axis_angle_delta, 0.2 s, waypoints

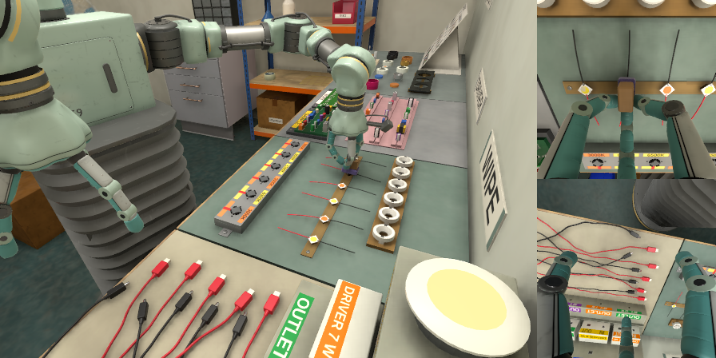R 433 -132 223, 0 0 -100, 0 100 0, 142, tips 0 -82 147, 71 41 147, -71 41 147. L 451 454 42, 0 0 -100, 76 -65 0, 10, tips 0 16 146, 14 -10 146, -6 -3 142. Base. Camera 837 -156 470, -62 55 -56, 69 72 -6

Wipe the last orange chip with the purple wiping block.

right position: 0.0 0.0 0.0; rotation: 0.96 -0.26 0.09 0.1
left position: -1.1 -0.4 -0.1; rotation: 0.04 0.99 -0.16 0.1; gripper: 0.0; thumb: 0.1 -2.1 -1.2; index: -2.0 2.4 -1.8; middle: 0.7 0.4 -0.4
base: 0.0 0.0 0.0
